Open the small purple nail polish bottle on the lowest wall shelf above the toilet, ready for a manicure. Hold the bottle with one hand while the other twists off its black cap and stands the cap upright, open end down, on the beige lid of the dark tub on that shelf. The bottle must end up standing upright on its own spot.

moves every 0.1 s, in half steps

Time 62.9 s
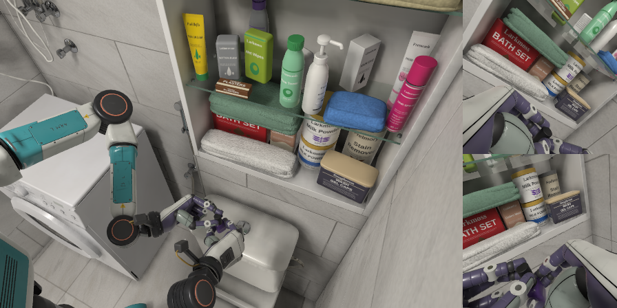C552 R483683334474558577595500532020t513530621i523564623m505567623r492529564l483531556e459648209 L480674336594520471472495404009t513462620i524439623m505438623r492472564l483469556e413639400

Rt507527489 L497500494500466498500
L497498496500472500500
L497498496498478500500
hold
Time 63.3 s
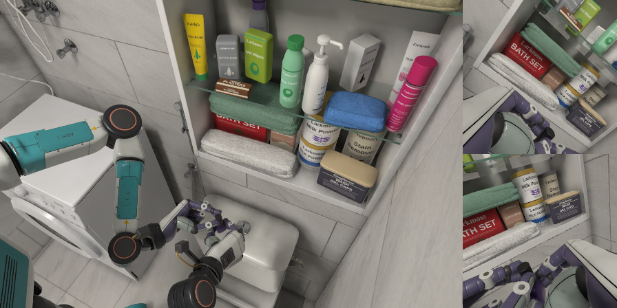C552 R483683334474558577595500532020t516530621i523564623m505566623r492529564l483531556e459648209 L480674336597520489490495401006t515462620i523441622m509443620r492472564l483469556e419645391

L500498498500496500500m496512494
Lt505476490m497510496
Rt502527488i499483495m501487494 Lt504482493i498512496m497507497
Lt503487495i499509497m499505498
